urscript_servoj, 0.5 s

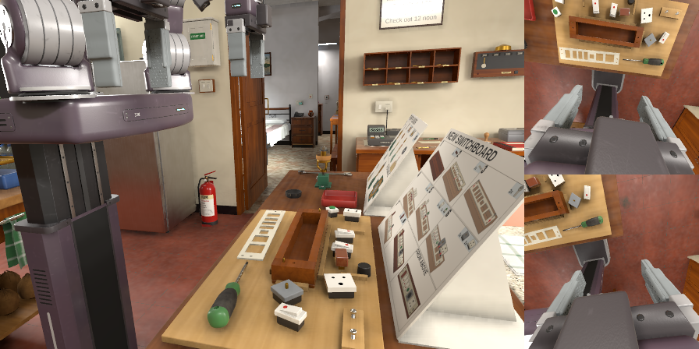R joints 23 -5 13 128 0 43 -23, 293 -291 385, 0 0 -100, 0 -100 0, 94. L joints -34 9 13 106 0 53 31, 348 -8 403, 0 0 -100, -5 -100 0, 93. Torso joints 869. Base. Camera 551 -662 363, -26 93 -24, 96 26 -3
servoj([0.4094, -0.0830, 0.2329, 2.2391, -0.0016, 0.7550, -0.4080]) # right
rq_move(0) # right
servoj([-0.5970, 0.1499, 0.2266, 1.8511, 0.0004, 0.9163, 0.5426]) # left
rq_move(3) # left
set_torso([0.869])
set_base([0.000, 0.000, 0.0000])

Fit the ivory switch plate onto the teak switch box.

servoj([0.1287, 0.1977, 0.3417, 2.1399, -0.0100, 0.4628, -0.1186]) # right
rq_move(47) # right
servoj([-0.5083, 0.2301, 0.4126, 1.9714, -0.0032, 0.5240, -0.0203]) # left
rq_move(24) # left
set_torso([0.870])
